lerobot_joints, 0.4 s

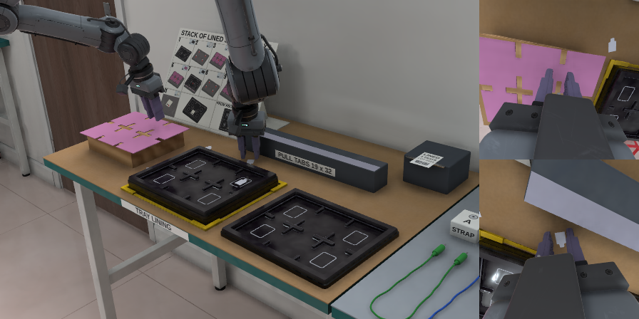R joints 8 7 -50 73 -16 -62 31, 360 14 24, 16 11 -98, 57 -83 0, 26. L joints -27 40 -13 113 -38 -56 70, 268 299 102, 21 0 -98, 0 -100 0, 24. Torso joints 653. Base. Camera -727 -1087 732, 62 66 -42, 70 -71 -7
{"right_j1.pos": 8.2, "right_j2.pos": 6.6, "right_j3.pos": -50.1, "right_j4.pos": 73.2, "right_j5.pos": -15.9, "right_j6.pos": -61.8, "right_j7.pos": 31.0, "right_grip.pos": 28, "left_j1.pos": -27.2, "left_j2.pos": 40.1, "left_j3.pos": -13.0, "left_j4.pos": 112.7, "left_j5.pos": -37.8, "left_j6.pos": -55.7, "left_j7.pos": 70.1, "left_grip.pos": 25, "t1.pos": 652.9, "forward.pos": 0.0, "left.pos": 0.0, "turn_left.pos": 0.0}

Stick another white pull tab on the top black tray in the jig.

{"right_j1.pos": 8.8, "right_j2.pos": 6.0, "right_j3.pos": -50.7, "right_j4.pos": 70.5, "right_j5.pos": -14.7, "right_j6.pos": -60.0, "right_j7.pos": 30.9, "right_grip.pos": 28, "left_j1.pos": -27.2, "left_j2.pos": 40.1, "left_j3.pos": -13.0, "left_j4.pos": 112.6, "left_j5.pos": -37.8, "left_j6.pos": -55.7, "left_j7.pos": 70.1, "left_grip.pos": 25, "t1.pos": 652.8, "forward.pos": 0.0, "left.pos": 0.0, "turn_left.pos": 0.0}
